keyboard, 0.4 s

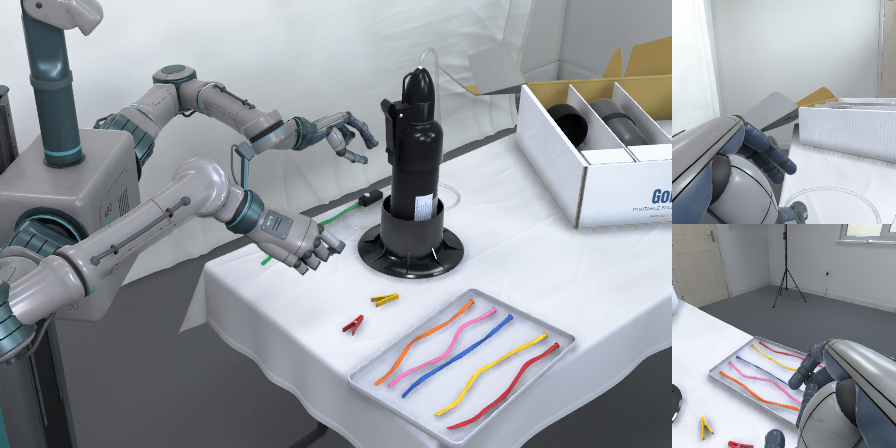R -28 802 1238, 30 79 54, 88 0 -48, 23, tips 17 19 106, 17 78 106, 6 37 87, -9 32 79, -18 32 70. L 65 880 1722, 74 67 -2, -40 41 -82, 27, tips 15 -27 122, 24 -68 123, 6 -69 123, -8 -31 78, -19 -33 70. Camera 1007, 0 52 85, 100 -1 0

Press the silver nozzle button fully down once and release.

L> a1 f26 w6 q11 j6 x1
